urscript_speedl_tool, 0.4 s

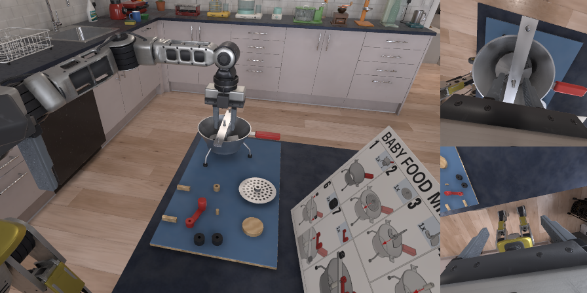R -213 216 181, 0 100 0, -18 0 -98, 110. L 20 411 717, 0 100 0, 98 0 -20, 38. Base. Camera 1438, 1 57 83, 100 -2 0

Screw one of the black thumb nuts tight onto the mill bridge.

speedl(in_tool([0.000, 0.000, 0.000, 0.00, 0.00, 0.00]), a=5) # right
rq_move(0) # right
speedl(in_tool([-0.011, 0.001, -0.076, 0.00, 0.00, -0.04]), a=5) # left
rq_move(166) # left
set_base([0.000, 0.000, 0.000])
